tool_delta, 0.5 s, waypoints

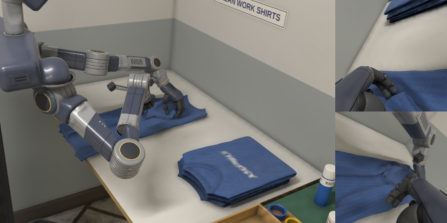R -59 760 1367, 1 99 10, 11 -10 99, 38, tips 15 20 124, 23 73 125, 7 73 125, -10 40 66, -21 39 60. L 79 864 1592, -1 100 0, -96 -1 28, 29, tips 15 -25 124, 23 -69 125, 6 -69 125, -10 -40 66, -22 -39 59. Base. Camera 1692, 3 47 88, 100 -7 0

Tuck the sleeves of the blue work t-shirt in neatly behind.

R500500500500500500501t500500500i501500501m500500500r500500500l500499500 L500500505500500499492t500496500i500505500m500505500r500500500l500500499 B499500500
